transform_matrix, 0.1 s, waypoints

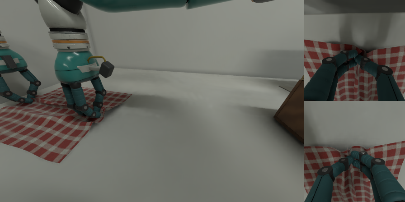R 424 152 820, -1 1 -100, -95 30 1, 0, tips 0 -10 146, 12 0 146, -12 2 147. L 501 406 817, 0 0 -100, 95 -31 0, 0, tips 0 9 144, 12 -1 145, -12 0 145. Base. Head 0 30. Camera 192 0 986, 87 0 -50, 0 -100 0
right matrix: -0.305 -0.952 -0.008 0.424 -0.952 0.305 0.013 0.152 -0.010 0.012 -1.000 0.820; gripper: 0.000; thumb: 0.000 -0.010 0.146; index: 0.012 0.000 0.146; middle: -0.012 0.002 0.147
left matrix: 0.311 0.950 0.005 0.501 0.950 -0.311 0.005 0.406 0.006 0.003 -1.000 0.817; gripper: 0.000; thumb: 0.000 0.009 0.144; index: 0.012 -0.001 0.145; middle: -0.012 0.000 0.145
base: 0.000 0.000 0.000
head: 0.000 0.523

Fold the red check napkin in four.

right matrix: -0.302 -0.953 0.002 0.428 -0.953 0.302 0.006 0.151 -0.007 0.000 -1.000 0.874; thumb: 0.000 0.021 0.126; index: 0.012 -0.023 0.132; middle: -0.012 -0.023 0.132
left matrix: 0.300 0.954 0.006 0.506 0.954 -0.300 0.000 0.405 0.001 0.005 -1.000 0.872; thumb: 0.000 -0.018 0.128; index: 0.012 0.019 0.133; middle: -0.012 0.019 0.134
base: 0.000 0.000 -0.001
head: 0.002 0.512
